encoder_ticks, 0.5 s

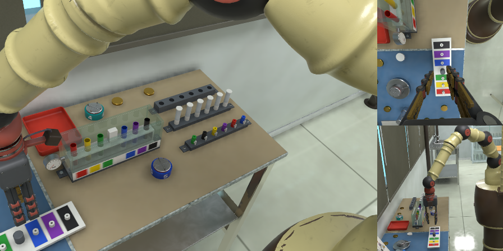R joints -49 32 29 78 -1 41 -52, 457 481 123, 0 -1 -100, -98 -19 0, 36. Torso joints 262. Camera 0 447 782, 59 -41 -69, -43 -89 16
1495,2417,2378,2932,2041,2513,1456,36,262

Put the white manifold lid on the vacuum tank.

1470,2469,2391,2903,2048,2474,1475,36,262
